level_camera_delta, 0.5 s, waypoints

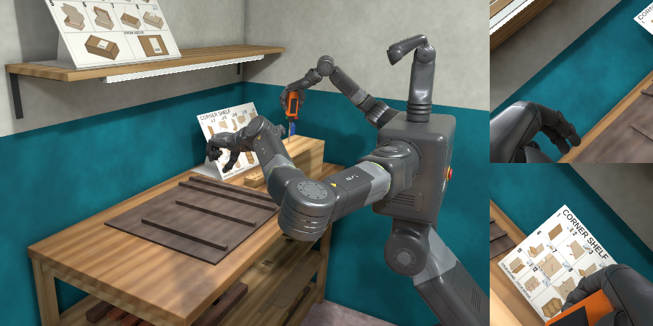R 205 369 1735, -9 99 8, -94 -11 33, 34, tips -3 21 121, 22 65 124, 6 74 125, -13 67 121, -28 68 109. L -60 416 1159, -30 90 30, 64 43 -64, 38, tips 15 -20 124, 24 -73 125, 6 -73 125, -10 -40 66, -21 -39 60. Base. Camera 689, 1 34 94, 100 -3 0

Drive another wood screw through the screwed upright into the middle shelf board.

R500523502497501497485t518528495i499491497m499490498r501496499l500500500 L499500501500500500501t500500500i500500500r500500501l501500500
